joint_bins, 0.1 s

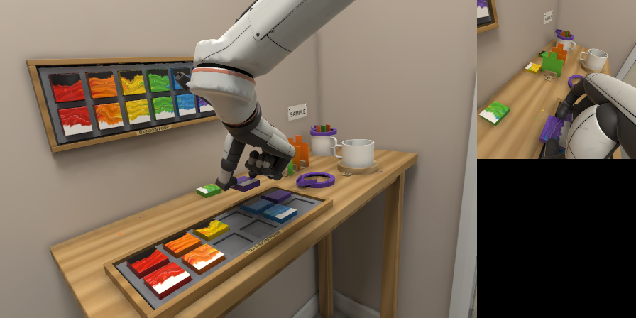R joints -24 -6 124 -68 65 116, 571 69 68, 41 12 -91, 29 -96 0, 26, tips 24 33 155, 24 97 157, 9 64 89, -15 61 80, -31 59 72. Torso joints 326. Base. Camera 44 326 280, 87 -42 -26, -45 -89 -10

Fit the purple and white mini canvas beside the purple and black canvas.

135 117 138 130 123 124 21 128 128 128 128 128 128 128 128 128 128 128 128 128 128 128 128 128 128 128
